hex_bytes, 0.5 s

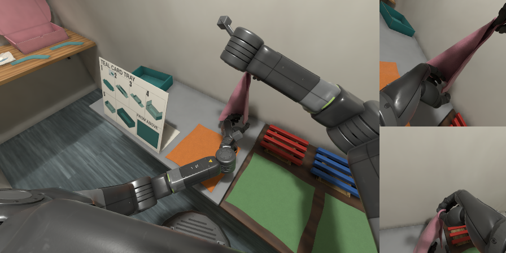R 210 306 478, 6 89 46, 89 -26 38, 0, tips 14 47 121, 25 54 125, 5 54 125, -13 48 122, -27 50 110. L 229 515 425, 83 17 54, 55 -1 -84, 36, tips 15 -22 124, 21 -73 125, 4 -73 125, -13 -72 122, -27 -74 109. Base. Head 14 52. Camera 1443, 0 79 61, 100 0 0

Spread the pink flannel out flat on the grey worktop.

800800800800800800FFF8008008008008008008008008008008008008008008008017EE815800800800C787FC7747E980085A7FC8008387FA80083680080182F800800800800800800
